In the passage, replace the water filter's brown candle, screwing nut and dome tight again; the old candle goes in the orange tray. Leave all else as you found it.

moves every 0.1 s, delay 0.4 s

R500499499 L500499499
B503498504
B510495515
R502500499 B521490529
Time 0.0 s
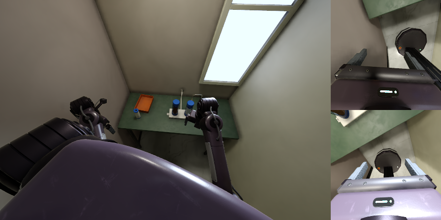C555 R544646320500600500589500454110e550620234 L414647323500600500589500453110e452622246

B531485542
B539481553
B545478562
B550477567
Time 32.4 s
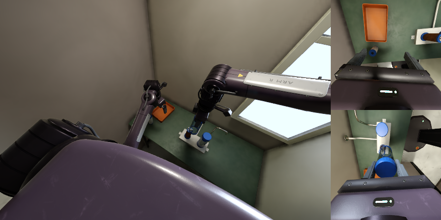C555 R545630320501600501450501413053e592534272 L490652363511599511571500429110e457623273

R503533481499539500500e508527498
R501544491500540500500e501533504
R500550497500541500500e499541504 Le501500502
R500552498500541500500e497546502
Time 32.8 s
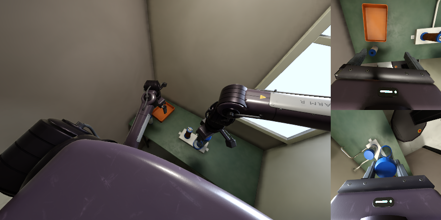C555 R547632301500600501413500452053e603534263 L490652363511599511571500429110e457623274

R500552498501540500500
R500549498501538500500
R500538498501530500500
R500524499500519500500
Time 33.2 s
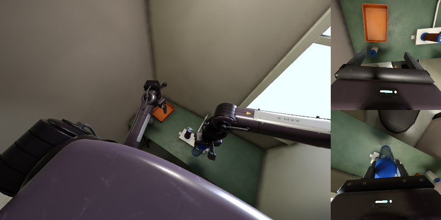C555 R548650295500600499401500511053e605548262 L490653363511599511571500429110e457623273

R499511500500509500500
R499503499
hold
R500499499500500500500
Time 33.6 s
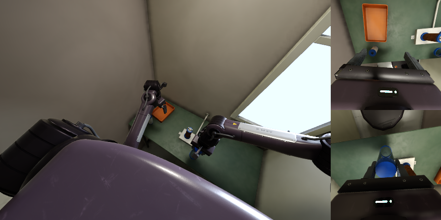C555 R548673295500600500423500564053e603565262 L490652363511599511571500429110e457623273

R500500499
R500507499
R500514499
R500515499
R500511499501500500516
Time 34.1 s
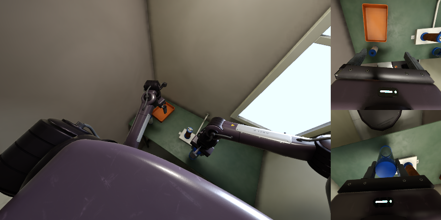C555 R548675295500600500427500568053e603568262 L490652363511599511571500429110e457623273

R500506499
hold
hold
hold
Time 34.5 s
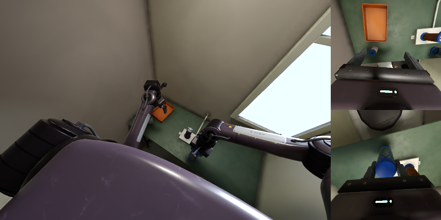C555 R548680295500600499427500568053e601570262 L490652363511599511571500429110e457623273

hold
R500498499
R500491499500501500500
R500481499500503500500
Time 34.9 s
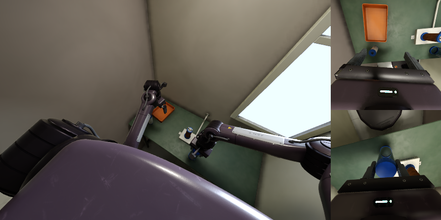C555 R549681295500600500427500568063e601571262 L490652363511599511571500429110e457623274

R499469499500509500500
R499461499500515500500e508482499
R499465503500518500500
R498476510500520500479
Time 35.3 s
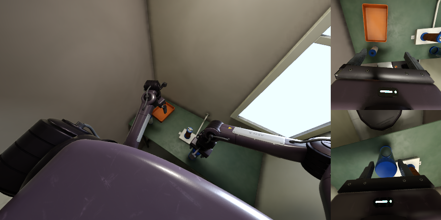C555 R549680295500600500427500568069e602571261 L490652363511599511571500429110e457623273

R496488521500526500500
R494496532500534500500
R493500539499540500500
R492500543500543500500
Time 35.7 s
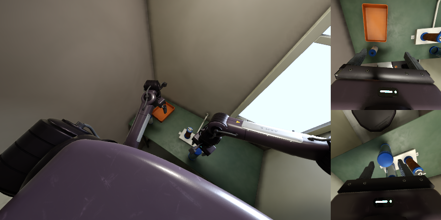C555 R548665296500600501442499582069e605564261 L490652363511599511571500429110e457623274

R492499543500544500500
R493499539500541500500
R495499530501532499500
R497499520501522499500
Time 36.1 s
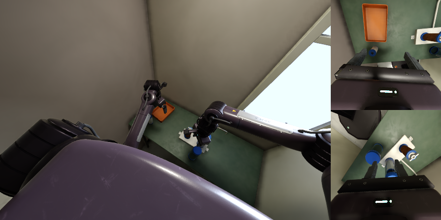C555 R546662309500600500488500599048e599566266 L490652363511599511571500429110e457623274

R498499511501513500500
R499500504501506500500
R500499501500502500500
R501499499500501500500
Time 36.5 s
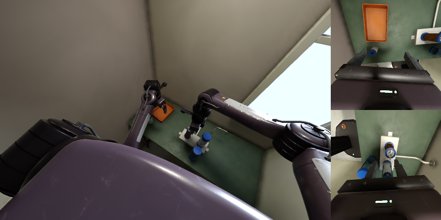C555 R544662325500600499542501591048e588570272 L490652363511599511571500429110e457622273

hold
hold
R500506499
R500513499
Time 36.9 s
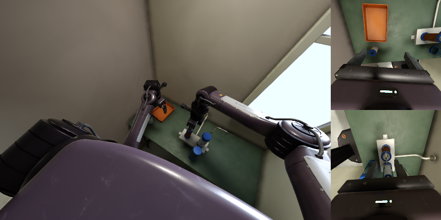C555 R543662330500600500557500582048e584571274 L490652363511599511571500429110e457623273

R500518498e493505501
R500521498
R500518499
R501512499
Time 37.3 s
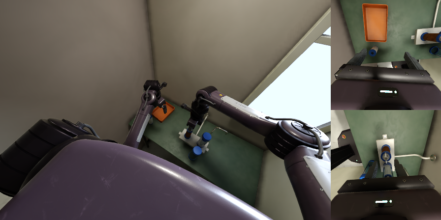C555 R543663330500600500558500582048e584571274 L490652363511599511571500429110e457623273

R500505498
R500501498
hold
R501499499500500500460
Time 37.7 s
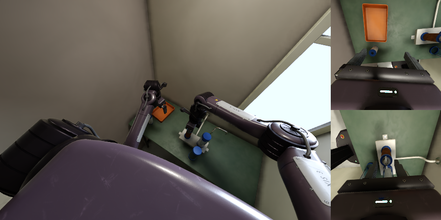C555 R543672330500600500558500582048e581574274 L490652363511599511571500429110e457623273

R501499499500500500460
R500499498500499500460
hold
R500499498501500500464
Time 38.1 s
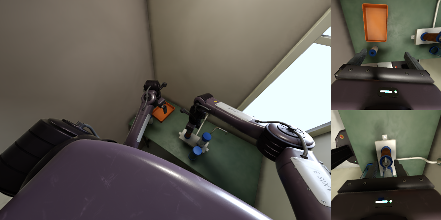C555 R543674330500600500558500582048e581575274 L490652363511599511571500429110e457623273

hold
R500499498
hold
R500499498500497500500
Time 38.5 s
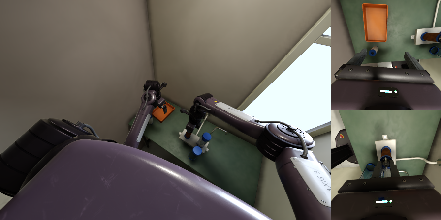C555 R543674330501600500557500582016e581575274 L490652363511599511571500429110e457623273

R500499498500478500500
R500499498500457500500
R500499498500448500500
R500499498500447500500
R500499498500447500500e494484508
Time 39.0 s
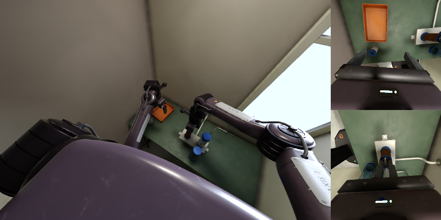C555 R543674330500600500556499583014e581575274 L490652363511599511571500429110e457623273

R500499498500447500500
R500499498500447500500
R500499498500447500500
R500499498500447500500
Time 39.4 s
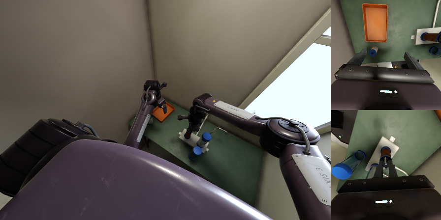C555 R543674331500600500487500599014e580570276 L490652363511599511571500429110e457623273

R500499498500446500500
R500499497500447500500
R500499497500447499500e492491504
R500499497500447499500e496500502
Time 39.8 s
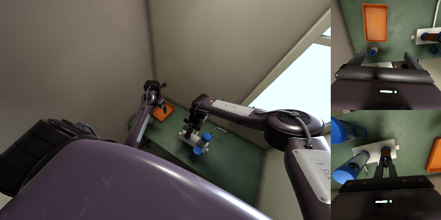C555 R543674331500600500419500559014e579563279 L490653363511599511571500429110e457623273

R500499497500447499500e498503500
R500499497500447500500e497501501
R500499497500447500500e497501501
R500499498500447500500e498503500
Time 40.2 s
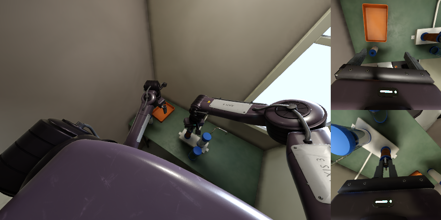C555 R543673330500600500402500481014e576557281 L490652362511599511571500429110e457623273

R500499498500447500500e498503500
R500499498501447500500
R500499498501447500500e492491504
R500499498501447500500
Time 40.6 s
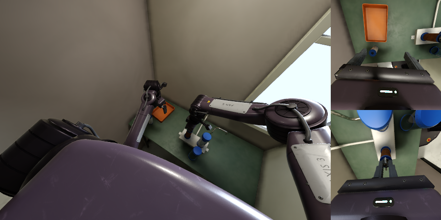C555 R543673330500600500446500416014e576557281 L490652362511599511571500429110e457623273

R500499498501450500534
R500499498501469500500
hold
R500499498501499500500
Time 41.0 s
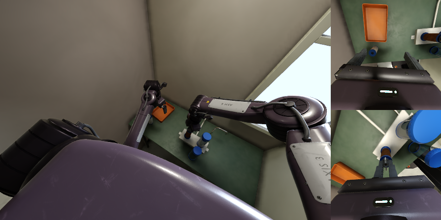C555 R543673330500600500524500403014e574555282 L490652362511599511571500429110e457623273

hold
hold
R501499499500504500500
R501499499500523500500
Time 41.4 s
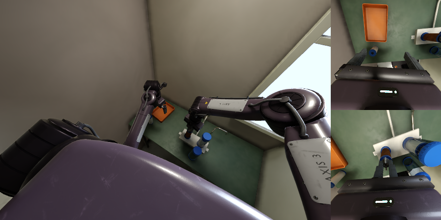C555 R543673330500600500566500425021e571551283 L490653362511599511571500429110e457623273

R500500499500544500500
R500500499500553500500
R501499498500555500500
R501499498501555500500
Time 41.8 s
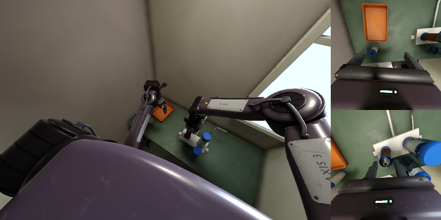C555 R543673330500600500565500424048e571551283 L490652363511599511571500429110e457623273

R500499498501554500500
R501499499500555500500
R501500499500555500500
R500500498500554500500
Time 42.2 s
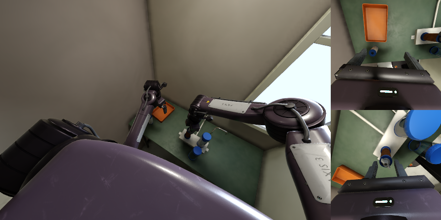C555 R543673330500600500496500400048e576558281 L490652363511599511571500429110e457623273

R500499498500554500500
R500499498500555500500
R500500499501555500500
R501500499501554500500
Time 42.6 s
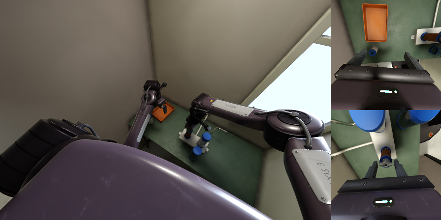C555 R543673330500600500423500437048e579565278 L490652363511599511571500429110e457623273

R501499498500554500500
R500499498500555500500
R500499498500555500500
R500499498500554500500
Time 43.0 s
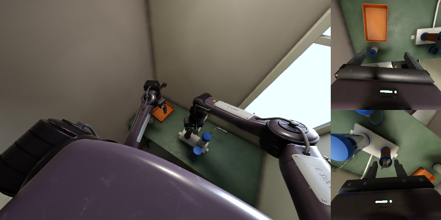C555 R543673330500600500400500505048e581572275 L490652363511599511571500429110e457623273

R500500499500554500500
R500500499500555500500
R500499498500555500500
R500499498500554500500
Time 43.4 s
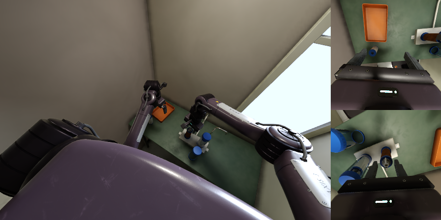C555 R543673330500600500445500584048e581579272 L490652363511599511571500429110e457623273

R501499498500554500500
R500499499500555500500
R500500499500555500500
R500500498500554500500e496507498
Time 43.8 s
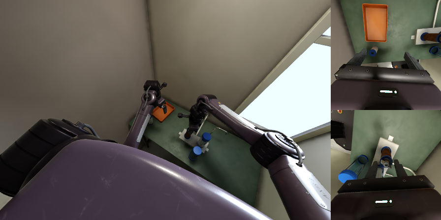C555 R543673330500600500525500597048e580584270 L490652363511599511571500429110e457623273

R500499498500554500500
R500499499500555500500
R500499499500555500500
R500499498500554500500
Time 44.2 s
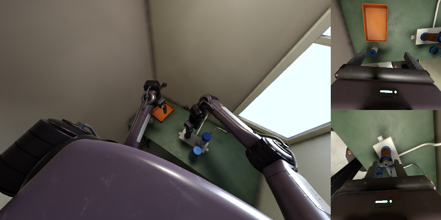C555 R543673330500600500589500546048e578589267 L490652363511599511571500429110e457623273

R500499498500550500500
R500499498500532500500
hold
R501499499
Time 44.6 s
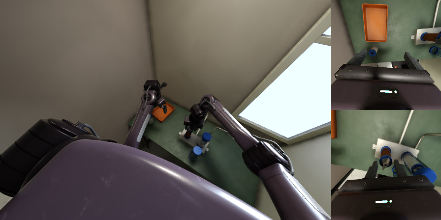C555 R543673331500600500594500465048e576593266 L490652363511599511571500429110e457623273

R501499499501500500460
R501499499501500500460
R500499498500499500460
hold
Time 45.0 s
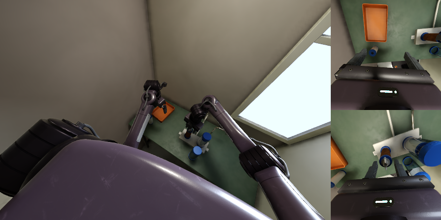C555 R543673330500600500566500425048e575595264 L490652363511599511571500429110e457623273

R500499498500500500460
hold
hold
hold
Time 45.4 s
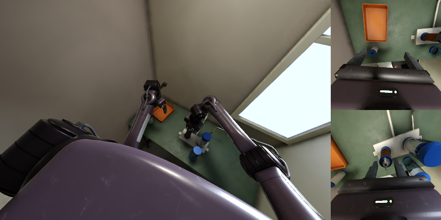C555 R543673330500600500566500425040e575595264 L490652363511599511571500429110e457623273

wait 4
R501499498500477499500
R501499498500454499500
R501499498500446499500
R501499498500445499500
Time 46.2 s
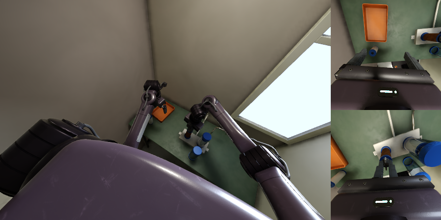C555 R543673330500600500566500425014e575595264 L490652363511599511571500429110e457623273

R500499498500445499500
R500499499500445499500
R500499498500445500500e503486508
R500499498501445500500
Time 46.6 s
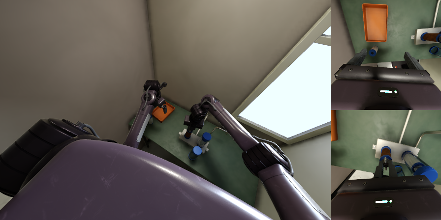C555 R543673330500600500598500481014e577593265 L490652363511599511571500429110e457623273

R500499498501445500500
R500499498501446500500
R499499498501445500500
R499499498501445500500
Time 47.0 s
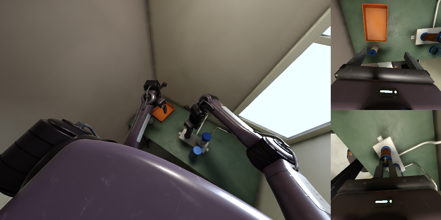C555 R543673331500600500585501552014e579588268 L490652363511599511571500429110e457623273

R499499498501445500500
R499499498501445500500
R499499498501445500500
R499499497501445500500
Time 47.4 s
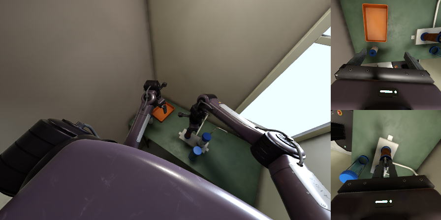C555 R543673330500600500508500600014e580583270 L490652363511599511571500429110e457623273

R499499497500445500500e499485506
R499499497500445500500
R500499497500445501500
R500499497500446500500
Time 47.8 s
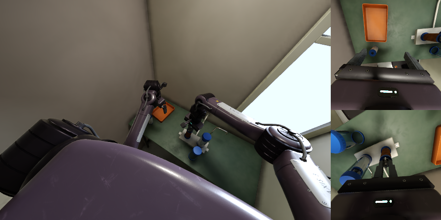C555 R543673331500600500431500573014e581578273 L490652362511599511571500429110e457623273

R500499497500445500500
R500499497500445500500
R500499497500445500500
R500499497500445500500
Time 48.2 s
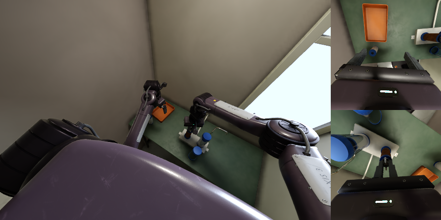C555 R543673331501600500400501498014e581572275 L490652362511599511571500429110e457623273

R500499497500445500500
R501499497500445500500e489483509
R501499497500445500500
R501499498500446500500
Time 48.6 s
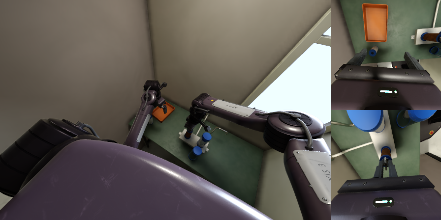C555 R543673331500600501435501424014e580565278 L490652362511599511571500429110e457623273

R501499498500446499500
R501499498500449499534
R501499498500468500500
R501499498500489500500
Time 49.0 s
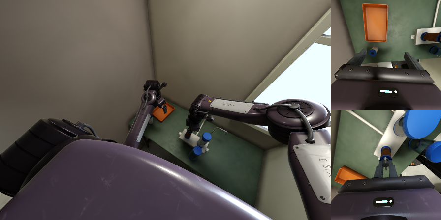C555 R543673330500600501503501400014e577557281 L490652363511599511571500429110e457623273

hold
hold
hold
R499499499500504499500
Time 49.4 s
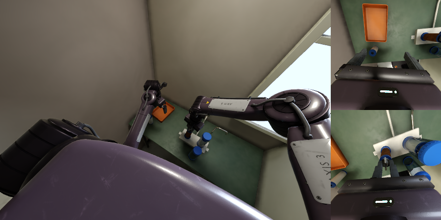C555 R543673330500600500565500424020e573551282 L490652363511599511571500429110e457623273

R499500499500523500500
R500500499500544500500
R502500498500553500500
R501499498500554500500
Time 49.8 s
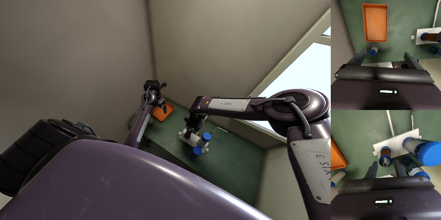C555 R543672330500600500566500424048e572551283 L490652363511599511571500429110e457623273

R501499499500555500500
R500499499500555500500
R500499498501554500500
R500499498501554500500
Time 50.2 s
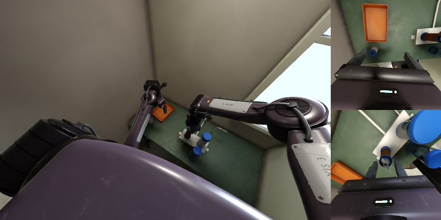C555 R543673330500600500506500400048e575556281 L490652363511599511571500429110e457623273

R500500498500555500500
R501500498500555500500
R500500498500554500500
R500499499500554500500
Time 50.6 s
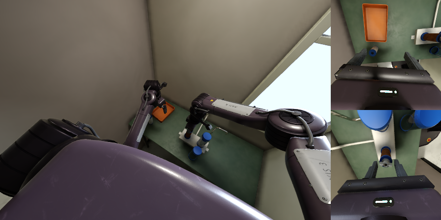C555 R543672330500600500430500428048e579563278 L490652363511599511571500429110e457623273

R500499499500555500500
R500499499500555500500
R500500498500554500500
R500500498500554500500
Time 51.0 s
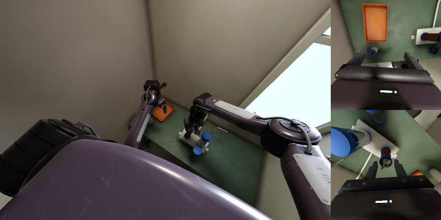C555 R543673330500600500400500504048e581570276 L490652363511599511571500429110e457623273

R501499498500555500500
R501499498500555500500
R500499499500554500500
R500499499500554500500
